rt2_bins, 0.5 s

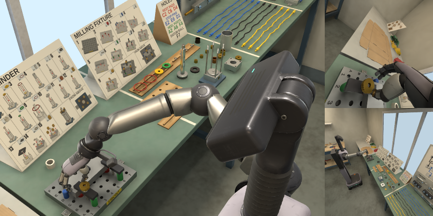R 570 24 936, 1 0 -100, 50 87 0, 29, tips 5 21 103, 20 63 105, 5 63 105, -8 34 55. Base. Camera -36 445 1819, 44 -62 -65, -82 -57 -1

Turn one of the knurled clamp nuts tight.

0 124 129 128 128 128 128 137 133 131 128 128 128 128 128 128 128 128 128 128 128 128 128
